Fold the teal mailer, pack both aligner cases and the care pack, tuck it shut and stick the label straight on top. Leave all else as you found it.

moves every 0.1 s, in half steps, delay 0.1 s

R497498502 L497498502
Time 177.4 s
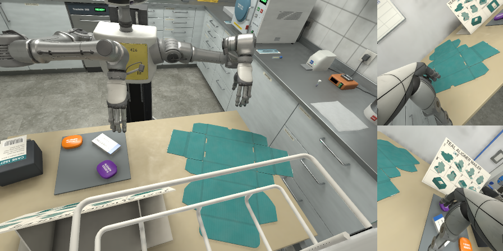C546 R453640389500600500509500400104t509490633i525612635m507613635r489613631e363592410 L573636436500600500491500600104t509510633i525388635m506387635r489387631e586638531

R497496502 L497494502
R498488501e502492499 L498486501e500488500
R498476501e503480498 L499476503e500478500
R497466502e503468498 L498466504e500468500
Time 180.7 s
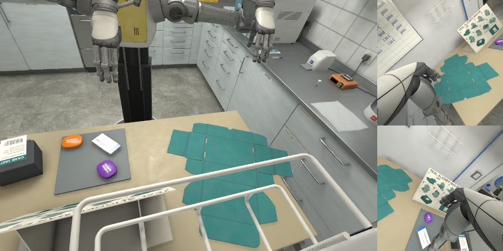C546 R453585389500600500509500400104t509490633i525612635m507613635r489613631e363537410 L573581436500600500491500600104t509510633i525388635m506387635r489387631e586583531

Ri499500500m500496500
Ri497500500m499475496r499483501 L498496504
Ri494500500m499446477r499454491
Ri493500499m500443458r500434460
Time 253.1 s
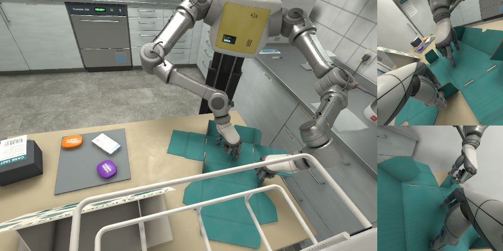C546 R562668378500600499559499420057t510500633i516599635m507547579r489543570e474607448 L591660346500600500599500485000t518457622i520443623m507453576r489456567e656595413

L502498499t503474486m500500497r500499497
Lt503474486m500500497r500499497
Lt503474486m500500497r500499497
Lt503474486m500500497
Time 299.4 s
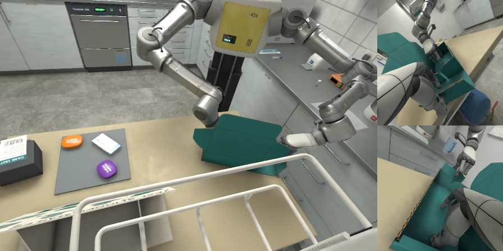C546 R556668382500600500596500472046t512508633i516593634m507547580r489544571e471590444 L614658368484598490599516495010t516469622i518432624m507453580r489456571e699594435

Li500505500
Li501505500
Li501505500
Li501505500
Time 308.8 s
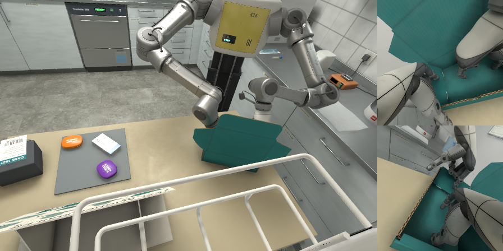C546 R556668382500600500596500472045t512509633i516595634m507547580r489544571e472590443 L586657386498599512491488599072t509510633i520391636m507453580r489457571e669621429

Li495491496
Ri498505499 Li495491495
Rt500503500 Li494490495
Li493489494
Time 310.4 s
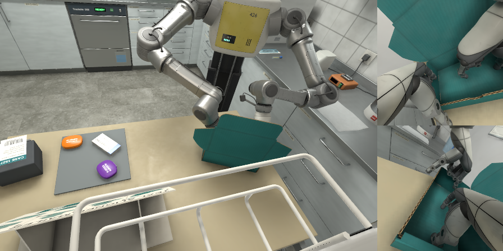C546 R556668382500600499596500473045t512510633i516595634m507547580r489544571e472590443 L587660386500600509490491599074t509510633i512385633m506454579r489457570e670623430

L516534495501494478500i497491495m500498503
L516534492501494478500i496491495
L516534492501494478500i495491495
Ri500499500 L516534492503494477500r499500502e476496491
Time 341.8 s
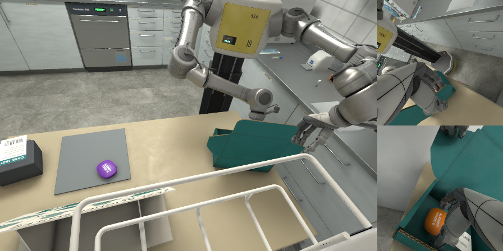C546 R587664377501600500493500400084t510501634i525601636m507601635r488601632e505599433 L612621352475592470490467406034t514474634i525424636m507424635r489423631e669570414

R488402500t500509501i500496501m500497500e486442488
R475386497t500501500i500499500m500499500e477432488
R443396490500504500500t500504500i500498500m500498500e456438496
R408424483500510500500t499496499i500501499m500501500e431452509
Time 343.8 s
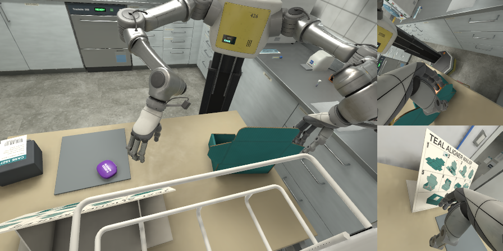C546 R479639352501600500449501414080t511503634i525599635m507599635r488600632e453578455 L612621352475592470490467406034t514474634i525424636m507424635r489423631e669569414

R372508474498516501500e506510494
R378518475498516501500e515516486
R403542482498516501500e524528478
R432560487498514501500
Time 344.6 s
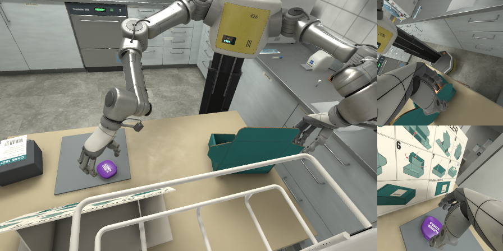C546 R445654345501600501435501424080t511503634i525599635m507599635r488600632e457586453 L612621352475592470490467406034t514474634i525424636m507424635r489423631e669569414

hold
hold
hold
hold
R507498503
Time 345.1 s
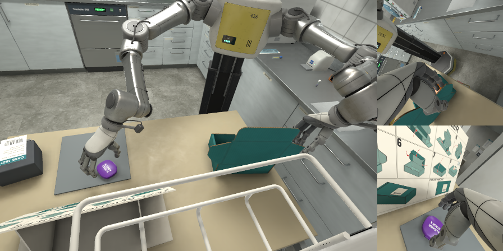C546 R445655344500600500435500424080t511503634i525599635m507599635r488600632e457587453 L612621352475592470490467406034t514474634i525424636m507424635r489423631e669569414

R507498503
hold
hold
R496510512500506500500t500499500i500501500m500501500
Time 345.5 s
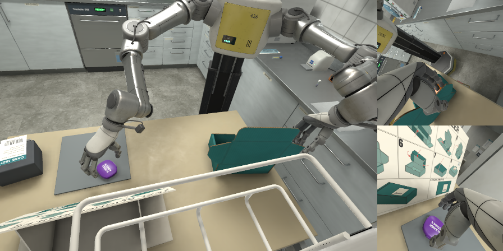C546 R446655344500600500435500424080t511503634i525599635m507599635r488600632e457587453 L612621352475592470490467406034t514474634i525424636m507424635r489423631e669569414

R491524520500512500500
R491540520500516500500
R496546512498516501500
R500544507500512500500
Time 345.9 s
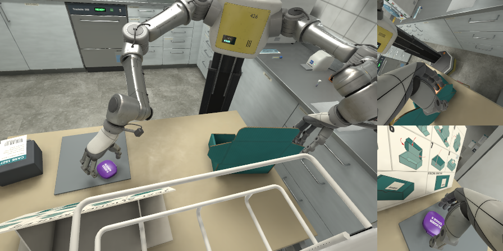C546 R444661347501600500429501430082t511502634i525600635m507600635r488600632e457590454 L612621352475592470490467406034t514474634i525424636m507424635r489423631e669569414

R502530503
R502516503
hold
hold
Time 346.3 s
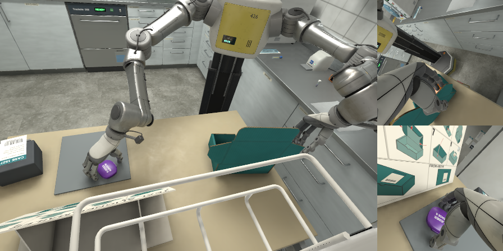C546 R444667347500600500426501433082t511502634i525600635m507600635r488600632e460594453 L612621352475592470490467406034t514474634i525424636m507424635r489423631e669569414

Rt500503500i500497500m500498500r500499500
Rt501506500i500494500m500495500r500496500
hold
Rt501505500i500494500m500495500r500496500
Rt501505500i500494500m500495500r500496500
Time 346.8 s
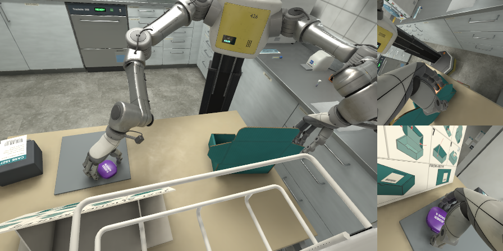C546 R444667347500600500426500433074t511507634i525595635m507598635r488597632e460595453 L612621352475592470490467406034t514474634i525424636m507424635r489423631e669570414

Rt501505500i500494500m500495500r500495500
Rt501505500i500495500m500495500r500495500
Rt501505500i500495500m500495500r500495500
Ri500495500m500495500r500495500
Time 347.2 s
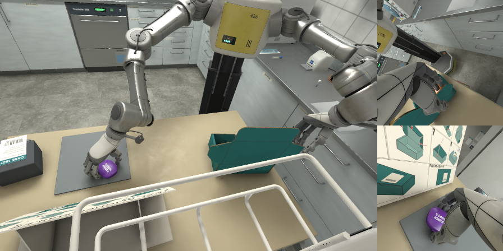C546 R444667347500600500426500433063t512512634i525588635m507594635r488592632e460595453 L612621352475592470490467406034t514474634i525424636m507424635r489423631e669569414

Rt500499500i500500501m500495500r500495500
Ri500501500m500495500r500495500
Rm500495500r500495500
Rm500495500r500495500
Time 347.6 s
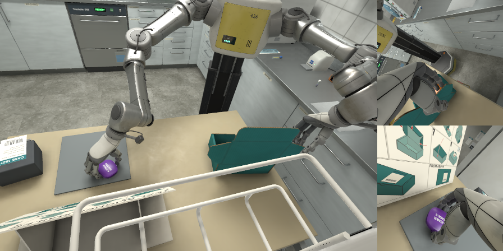C546 R444667347500600500426500433060t512512634i525587636m507589635r488586632e460595453 L612621352475592470490467406034t514474634i525424636m507424635r489423631e669569414

Rm500495500r501500500
Rm500495500
Rt500506500i500497500m499500500r500499499
Rt501513500i500494500m499498500
Rt501520498i499491499m500496499r500497499
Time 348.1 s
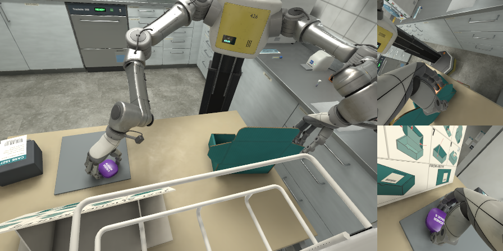C546 R444667347500600500426500432059t512512634i525586635m507587635r489584631e460595453 L612621352475592470490467406034t514474634i525424636m507424635r489423631e669569414

Rt501519498i499492499m500494499
Rt501519498i499490499m500492499
Rt501518498
Rt501518498r500497500
Rt501519498
R500494504t501519498
R500470504t501519498
R502440503t500519498e492464498
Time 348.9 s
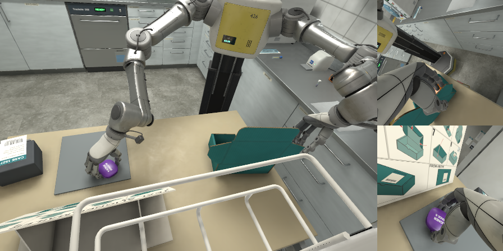C546 R444667347500600500426500432056t512513634i525585635m507586636r489584631e460594453 L612621352475592470490467406034t514474634i525424636m507424635r489423631e669570414

R507406503497494499500t500519498i499491499
R517386506500488500500t500519498
R549394512500482500500t500519498
R586418518502476499500t500519498
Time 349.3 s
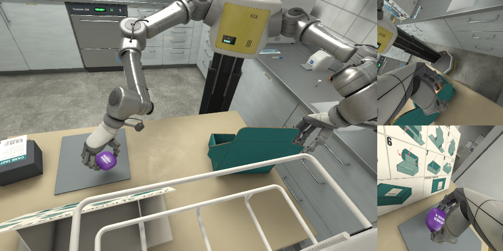C546 R445650348500600499429500430056t512513634i525585635m507586636r489584631e454585456 L612621352475592470490467406034t514474634i525424636m507424635r489423631e669570414

R609452523502472499500t500519497e491474508
R622478525502470499500t500519497e501488497
R628492526502470499500t500519497e508496490
R629494528502470499500t500519498e512500488
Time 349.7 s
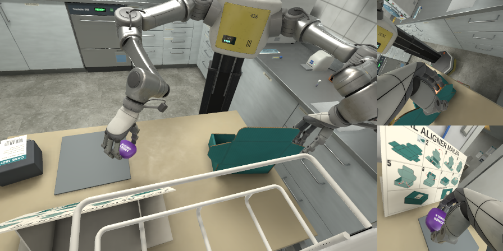C546 R466639352500600499443499418056t512513634i525585635m507586636r489584631e450578458 L612621352475592470490467406034t514474634i525424636m507424635r489423631e669569414

R629494528501470497500t500519498e516502484
R629494528501470497500t499519498e522504478
R628494526502470499500t499519498e528508474
R628496526502470499500t499519497e532510472
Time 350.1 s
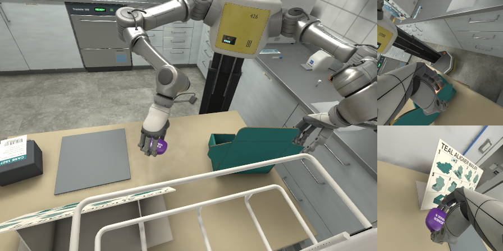C546 R492638357500600499462500408056t512513634i525585635m507586636r489584631e452578456 L612621352475592470490467406034t514474634i525424636m507424635r489423631e669570414

R628496526501470497500t499519497e534506470
R626494527499470498500t499519497e537506468
R626492527500470500500t499519498e544504464
R624494528502472499500t499519498e548506464
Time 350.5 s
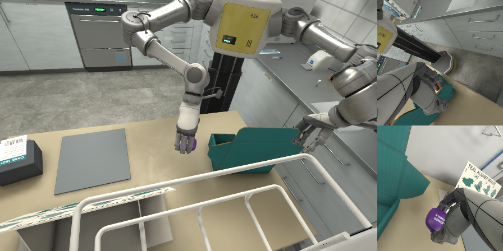C546 R519638362500600500483500402056t512513634i525585635m507586636r489584631e458579451 L612621352475592470490467406034t514474634i525424636m507424635r489423631e669569414

R624496528502472499500t499519498e555504460
R624494528500472500500t499519497
R623500526500480500500t498519497
R618512525501488497500t498519497
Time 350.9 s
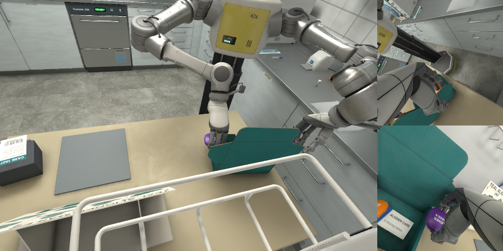C546 R545637367500600500503500400056t512513634i525585635m507586636r489584631e469580443 L612621352475592470490467406034t514474634i525424636m507424635r489423631e669570414

R595548522t498519497
R566582516t498519497m500493498e556558485
R531596509t498519497e536560497
R506594506t498519498e520560507
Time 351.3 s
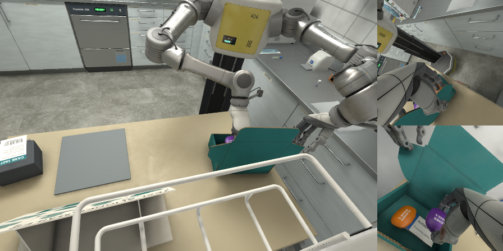C546 R565646371500600501508501400056t512513634i525585635m507586636r489584631e482587437 L613621352475592470490467406034t514474634i525424636m507424635r489423631e669569414

R495578503t498519498e509552511
R492556502t498514498i500494499m500495499e507538508
R495530503t499505500i500498500m500498500r500499500
Rt500500499i500501500m500501500r500501500
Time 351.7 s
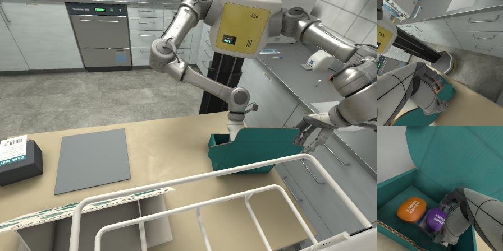C546 R566663371500600501508501400056t512513634i525585635m507586635r489584631e485597439 L612621352475592470490467406034t514474634i525424636m507424635r489423631e669569414

Rt500499500
Ri500501500m500501500r500502500
Ri500501500m500501500
Rt500498500i500503500m500503500r500503500
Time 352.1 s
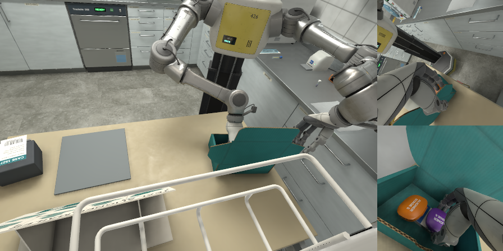C546 R566664372501600501508501400060t512511634i525586635m507588635r488585631e485598439 L612621352475592470490467406034t514474634i525424636m507424635r489423631e669570414

Rt499494500i500508500m500506500r500508500
Rt499496500i500507500r500508500
R499498503t500498500
Rt500501500
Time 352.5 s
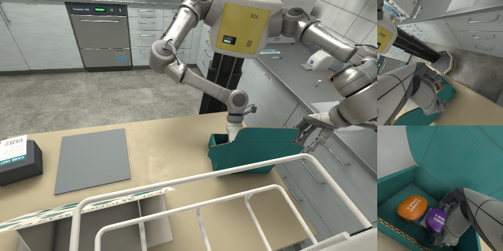C546 R566664372501600501508501400070t511507634i525593636m507593635r488592631e485598439 L612621352475592470490467406034t514474634i525424636m507424635r489423631e669570414

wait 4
R495498503
hold
hold
hold
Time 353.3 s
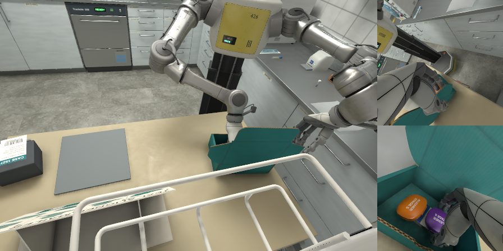C546 R566664372501600501508501400070t512508634i525594635m507594635r488594631e485598439 L612621352475592470490467406034t514474634i525424636m507424635r489423631e669570414

R498476501 L518494503
R498450501 L539492502
R499422503 L552492494
R499408505e491442489 L555492483
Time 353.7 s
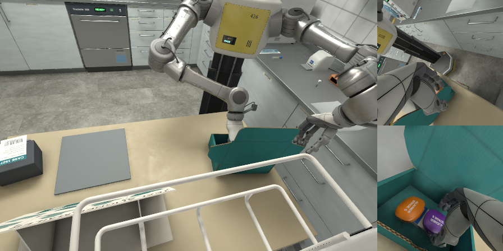C546 R565659371501600500508500400070t512508634i525594635m507594635r488594631e484596439 L616621352475592470490467406034t514474634i525424636m507424635r489423631e672569415

R483404510e481438495 L542494477
R468410517e467440503 L525496476
R452430524 L508498486
R445448529
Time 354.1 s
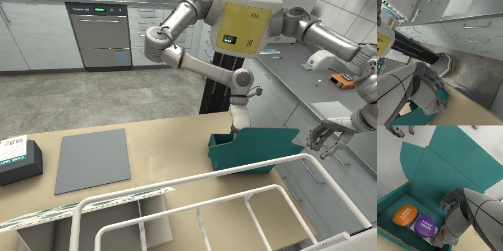C546 R563641373501600500508500400070t512508634i525594635m507594635r488594631e479584438 L626620347474592471490467406034t514474634i525424636m507424635r489423631e672568415

R452464524
R465474519
R481486511
hold
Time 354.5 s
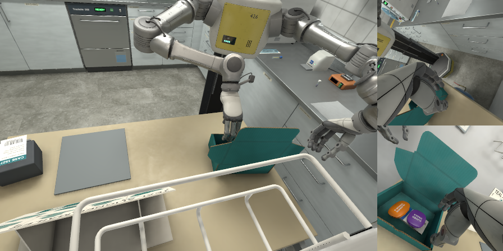C546 R553633378501600500508500400070t512508634i525594635m507594635r488594631e470579443 L626620346475592470490467406034t514474634i525424636m507424635r489423631e672569415

hold
hold
B500499501
B502492507
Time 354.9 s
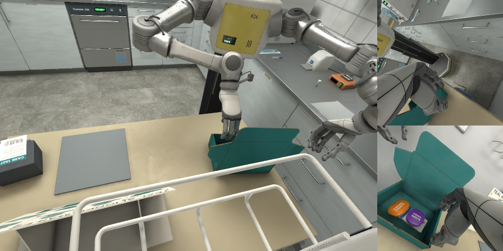C546 R553632378501600501508501400070t512508634i525594635m507594635r488594631e469578443 L626620346475592470490467406034t514474634i525424636m507424635r489423631e671569414

R498498504 B504479518
B508465532
B511454542
B513445549
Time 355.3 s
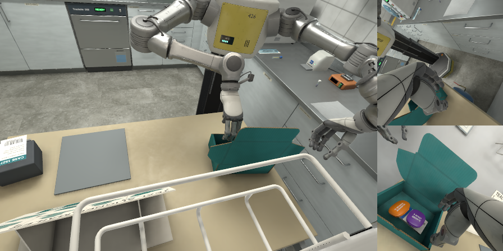C546 R553632376500600501513501401070t512508634i525594635m507594635r488594631e465578437 L628620349476592469494467406034t514474634i525424636m507424635r489423631e669569419

B514442552
B514442552
R504498502498500501500 B513448547
B510458539
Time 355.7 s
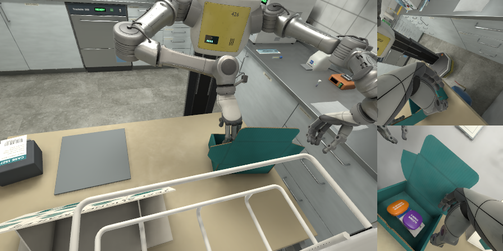C546 R551632371501600501527501404070t512508634i525594635m507594635r488594631e457578419 L629620355481592466508467406034t514474634i525424636m507424635r489423631e662569430

B507471526
B503485513
hold
hold
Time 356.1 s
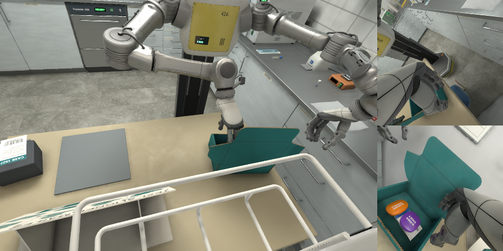C546 R551632368501600500535500406070t512508634i525594635m507594635r488594631e454578408 L630620358484592464516467407034t514474634i525424636m507424635r489423631e657569437

hold
hold
hold
hold
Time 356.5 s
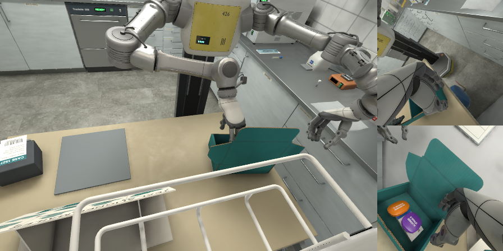C546 R553632369500600500535500406070t512508634i525594635m507594635r488594631e454578408 L632620359484592464516467407034t514474634i525424636m507424635r489423631e657569437

hold
hold
R493496504t500502500i500499500m500499500r500499500 L490498503
R486494504500498500500t501505500i500496500m500495500r500496500 L482500501
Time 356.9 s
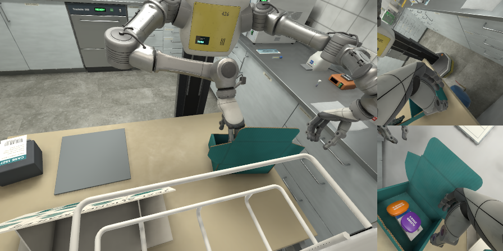C546 R552632369500600500535500406070t512508634i525594635m507594635r488594631e454578408 L631620358484592464516467407034t514474634i525424636m507424635r489423631e657569437

R477490504501482502500t501508500i500492500m500492500r500492500 L474502499
R473488505503464505500t502510500i500490500m500490500r500490500 L471502499500502500500
R470486504504448507500t502511500i500489500m500489500r500489500 L474500499
R470486504504440507500t502510500i500489500m500490500r500489500 L482498501
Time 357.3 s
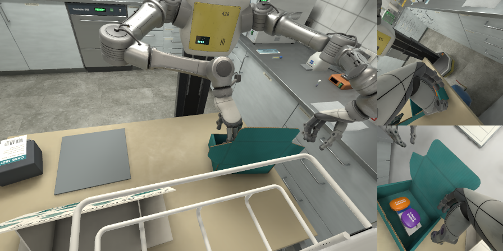C546 R549631369498600501547502412055t513515634i525586636m507586635r488587631e449576410 L627621358484592465515467407034t514474634i525424636m507424635r489423631e655569435

R471486501504436507500t501507500i500495500m500495500r500495500 L490498503
R471486501505436509500t500502500i500496500m500496500r500496500
R471486499505436509500t500502500 L499500503
R470488497505436509500t500502500i500496500
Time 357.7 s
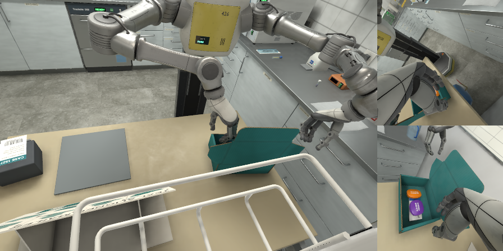C546 R542629370491600502580508441037t514525634i525577636m507577635r488578631e442568412 L625621358484592465515467407034t514474634i525424636m507424635r489423631e654570435

R471486494505436509500t500499500i500499500
R472486496505436509500t500501500
R474486495505436509500
R473488493505436509500t500501500i500501500e531500486
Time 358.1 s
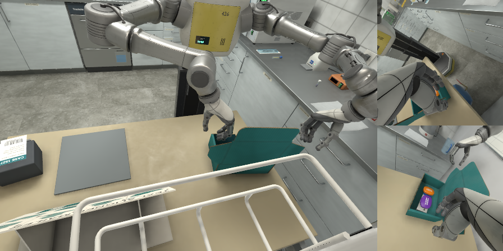C546 R536626368485599499597515483034t514525634i525575636m507575635r488576631e442563413 L625621358483592465515467407034t514474634i525424636m507424635r489423631e654570435

R473488490502436508500e532500488
R474488488499436505500
R476490487495436503500
R476488484490436499500
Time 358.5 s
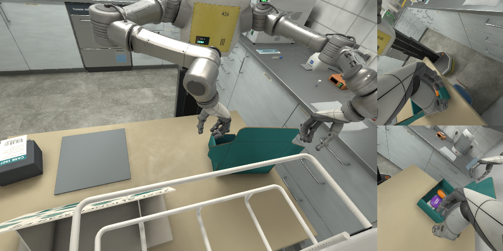C546 R530625365482598492594520528034t515526634i525576636m507575635r488576631e446563411 L625621358483592465515467407034t514474634i525424636m507424635r489423631e654570435

R478492483489436497500
R480492479489436497500e531508489
R483492475489438497500e532504490
R485494474489438497500e535508488 L499498503
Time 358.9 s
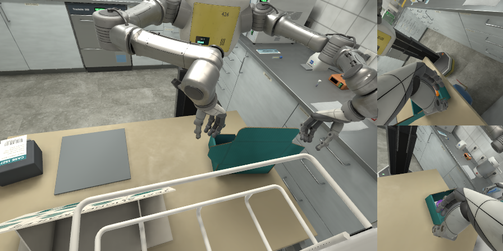C546 R526623360491597478572521566034t515526634i525576636m507575635r488576631e450565409 L625621358483592465515467407034t514474634i525424636m507424635r489423631e654570435

R486494473488436496500e537508487
R489494474488438496500
R492496475487440498500
R494496478487444498500
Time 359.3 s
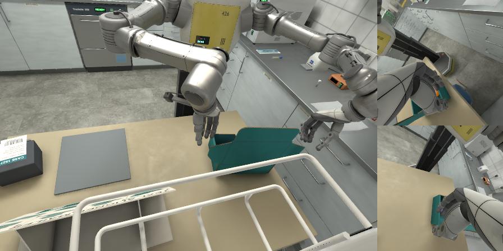C546 R524622354508595469537526589034t515526634i525576636m507575635r488576631e455566408 L625621358483592465515467407034t514474634i525424636m507424635r489423631e654570435

R494496483489450497500
R495496487492458498500
R497498495496474500500
hold
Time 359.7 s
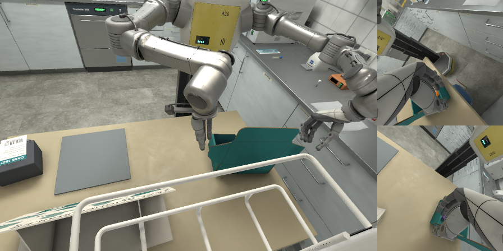C546 R524621349522592468503532595034t515526634i525576636m507575635r488576631e459567407 L625621358483592465515467407034t514474634i525424636m507424635r489423631e654570435

hold
hold
R516504504t500503500i500496500m500496500r500496500 L480504502t501496500i500505500m500504500r500503500
R534510505t501504500i500495500m500495500r500495500 L462510499t501495500m500505500r500505500
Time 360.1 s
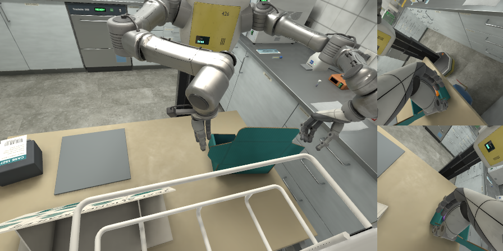C546 R524621349522592468499533594034t515526634i525576636m507575635r488576631e460567406 L625621358483592465515467407034t514474634i525424636m507424635r489423631e654570435

R548514506i500495500e549506489 L450514498t500498500i500502500m500502500
R550514505m500499500e550506491 L447514497t501492498i500505498m500502499r500503500
R545512505502500499500t501510498i499494498m500497499e550508493 L452512498t500499500i500501500m500501500r500501500
R535510507t500501500i500500499m500499500 L463508501t500498500i500503500r500501500
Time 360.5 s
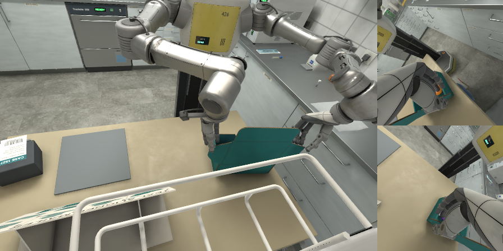C546 R533624349522592468499533595025t515529634i525570636m507571635r489571631e467568405 L616624357484592465515467407025t515470634i525429635m507428635r489428631e651572432

R517504506t500503499i500498499m500498499 L479504503t500493498i499505499m500503499
R505500504t499496501i501503501m500501500 Lt500501500i500499500m500501500
L498498501501500502500
Rt500498501m500499501r500498500 L498498501t499504502i501499501m500500501r500501500
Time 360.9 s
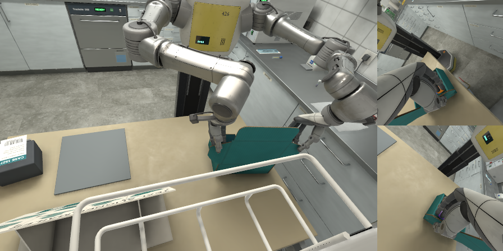C546 R538625350522592469499532595020t516533633i525568635m507569635r489571631e471568404 L611625356484592465515467407016t516464633i524434635m507431634r489429631e649573431

Rt500503500i500497500m500496500r500495500 Lt500499501i500504500m500504500r500504500
Rt501504500i500496500r500495500 Lt501497501i500505500m500505500r500504500
Rt501504500i500496500m500495500r500495500 Lt501495500i500505500m500505500r500504500
Rt500503500i500496500m500496500r500495500 Lt501495500i500505500m500505500r500505500
